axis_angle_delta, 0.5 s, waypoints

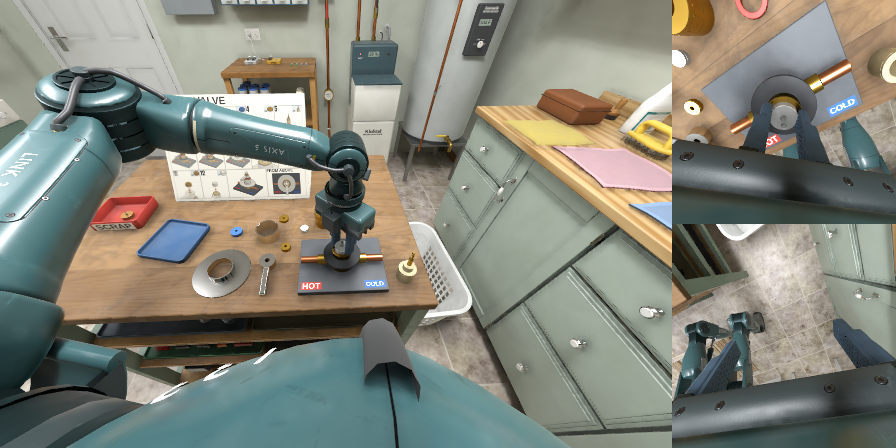R 311 -438 256, 0 0 -100, 0 -100 0, 110. L 422 52 84, -1 0 -100, -54 -84 0, 28. Base. Head 10 46. Camera 109 14 469, 69 12 -72, 17 -99 0

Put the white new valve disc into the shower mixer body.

right position: 0.0 0.0 0.1; rotation: -0.60 -0.78 -0.17 0.1
left position: 0.0 0.0 -0.2; rotation: -0.41 0.50 0.76 0.7; gripper: 4.7
base: 0.0 0.0 0.0
